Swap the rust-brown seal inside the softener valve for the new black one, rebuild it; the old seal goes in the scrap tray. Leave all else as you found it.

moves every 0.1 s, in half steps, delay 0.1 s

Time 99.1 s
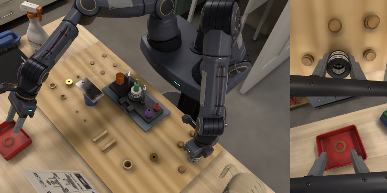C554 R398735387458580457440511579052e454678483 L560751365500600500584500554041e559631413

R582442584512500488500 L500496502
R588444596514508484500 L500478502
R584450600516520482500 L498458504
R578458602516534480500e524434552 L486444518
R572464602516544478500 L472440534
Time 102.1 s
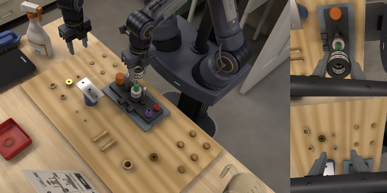C554 R447713458500600500573500569052e476633528 L505710426500600500584500554041e561628475

L504522502
L502544502
L502552500
L502550500498500500500
L504536500
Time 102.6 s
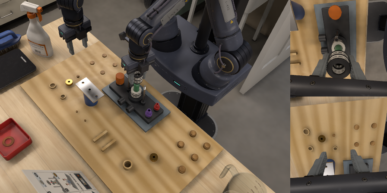C554 R447713458500600500573500569052e476633528 L505720426501600500584499554041e557631475

L504526500
L504522500
L502526500
L502530500
L502534500
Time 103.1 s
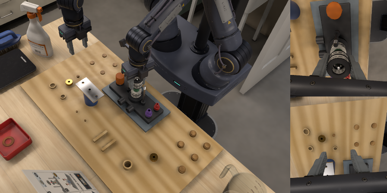C554 R447713458500600500573500569052e476633528 L505727426501600500584500554041e554632475

L504530500
L504524500500500502514
L502512500500500502512e492506502
Le494506504
hold
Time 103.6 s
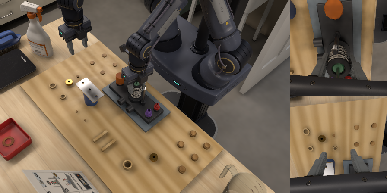C554 R447713458500600500573500569052e476633528 L505732426500600500584500554051e552634475

L504498500
hold
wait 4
L502472500
L502442500
L502422500
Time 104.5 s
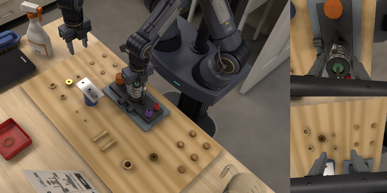C554 R447713458500600500573500569052e476633528 L505731426500600500584500554053e553634476

R504498496500500500505 L506418494500498500500
R510506478e484512488 L512436466500482500500
R518516456500500500509e474518472 L522462432500464500500
R526524438e470522456 L532488398500446498500
R528526432500500502512e472522448 L538506380500436500500
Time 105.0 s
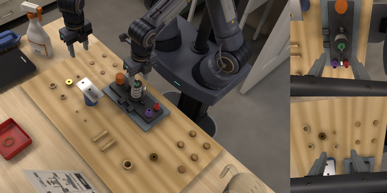C554 R449716452501600500573500569060e472636522 L507714417500600500574500568053e556630471

R530528430 L542522372500432500500
R530526432500500500505 L540532376500438500497e434526428
R530528432 L536550384500448500500e434534422
R528528432500500500503 L532568390498454500495e436540414
R526524438 L530576398498460500500e442544410
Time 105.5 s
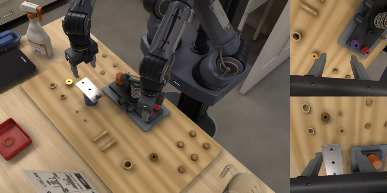C554 R456723434500600501573499569073e466643506 L517722385500600501528499596053e540637452

R522520446 L530576400498462502496e450548406
R514512468 L524566418500468502500
L518548440500476500500
L510524468498488500500
L504508490
